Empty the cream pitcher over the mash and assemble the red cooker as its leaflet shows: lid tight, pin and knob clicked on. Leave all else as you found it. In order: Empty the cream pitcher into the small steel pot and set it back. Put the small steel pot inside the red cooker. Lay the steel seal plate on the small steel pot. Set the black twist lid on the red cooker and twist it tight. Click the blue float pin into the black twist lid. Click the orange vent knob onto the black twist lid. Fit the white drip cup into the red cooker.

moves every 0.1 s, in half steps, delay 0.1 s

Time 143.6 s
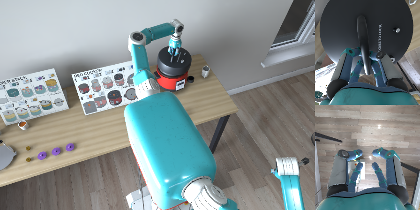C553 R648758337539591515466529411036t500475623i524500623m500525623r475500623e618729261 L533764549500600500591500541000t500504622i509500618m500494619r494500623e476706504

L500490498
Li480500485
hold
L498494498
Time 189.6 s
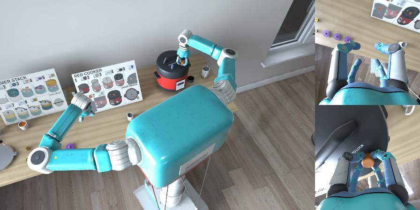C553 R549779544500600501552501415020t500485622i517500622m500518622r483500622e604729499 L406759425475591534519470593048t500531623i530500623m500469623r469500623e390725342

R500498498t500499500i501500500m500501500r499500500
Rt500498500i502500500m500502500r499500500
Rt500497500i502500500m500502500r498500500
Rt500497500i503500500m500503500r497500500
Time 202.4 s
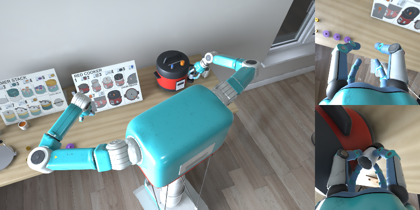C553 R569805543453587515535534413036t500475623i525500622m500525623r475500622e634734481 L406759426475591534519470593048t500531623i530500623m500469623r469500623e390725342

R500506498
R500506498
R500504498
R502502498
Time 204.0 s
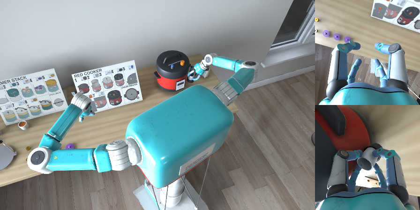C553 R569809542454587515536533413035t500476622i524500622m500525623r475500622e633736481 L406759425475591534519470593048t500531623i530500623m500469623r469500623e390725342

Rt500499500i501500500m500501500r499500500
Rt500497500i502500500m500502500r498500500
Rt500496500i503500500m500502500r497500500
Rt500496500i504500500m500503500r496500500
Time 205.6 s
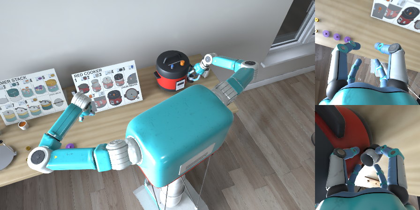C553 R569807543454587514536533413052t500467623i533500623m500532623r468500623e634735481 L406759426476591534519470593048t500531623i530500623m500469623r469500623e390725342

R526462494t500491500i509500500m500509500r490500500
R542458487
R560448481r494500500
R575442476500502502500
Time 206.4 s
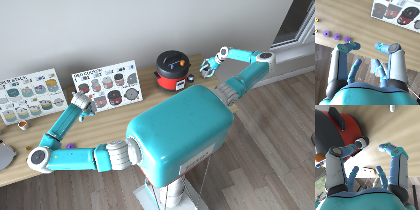C553 R591788536453587515535534413069t500458623i541500623m500541623r459500623e646710471 L406759426475591534519470593048t500531623i530500623m500469623r469500623e390725342

hold
R504494499
hold
hold
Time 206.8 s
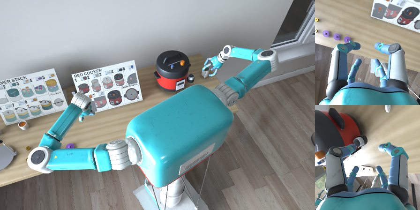C553 R593786536453587514535533412069t500458623i541500623m500541623r459500623e646708470 L406759426476591534519470593048t500531623i530500623m500469623r469500623e390725342

hold
hold
hold
hold
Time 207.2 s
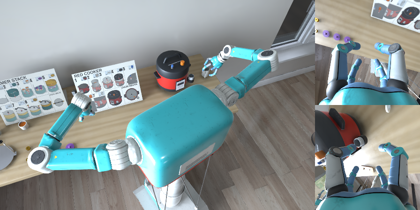C553 R593786536453587514535533412069t500458623i541500623m500541623r459500623e646708470 L406759426475591534519470593048t500531623i530500623m500469623r469500623e390725342

R500498498
hold
hold
hold
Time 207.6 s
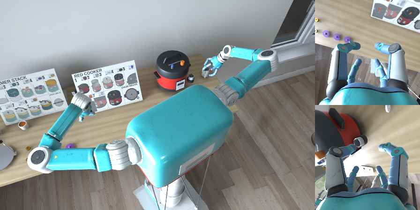C553 R593786536453587514535533412069t500458623i541500623m500541623r459500623e646708470 L406759426475591534519470593048t500531623i530500623m500469623r469500623e390725342

hold
hold
hold
hold
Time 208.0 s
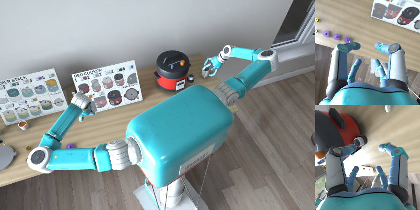C553 R593786536453587514535533412069t500458623i541500623m500541623r459500623e646708470 L406759426475591534519470593048t500531623i530500623m500469623r469500623e390725342

done
